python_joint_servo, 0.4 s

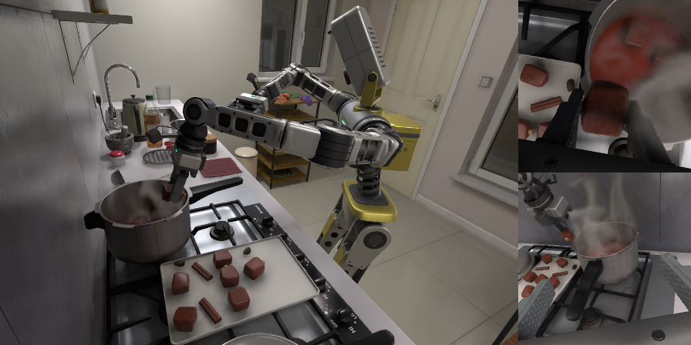R joints 116 31 -106 109 -134 18 67, 501 77 331, 53 80 -27, 84 -55 1, 110. L joints 111 51 -105 64 -91 81 38, 591 429 227, 32 15 -93, 42 -91 0, 45. Torso joints 459. Base. Camera 354 988 582, 5 -89 -45, -99 -8 6
right.servo_j([2.027, 0.540, -1.849, 1.900, -2.331, 0.310, 1.177])
right.gripper.move(0.110)
left.servo_j([1.944, 0.884, -1.837, 1.124, -1.596, 1.408, 0.663])
left.gripper.move(0.045)
torso.move(0.459)
base.move(0.000, 0.000, 0.000)

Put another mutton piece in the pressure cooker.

left.servo_j([1.798, 0.578, -1.811, 0.731, -1.630, 1.243, 0.610])
left.gripper.move(0.043)
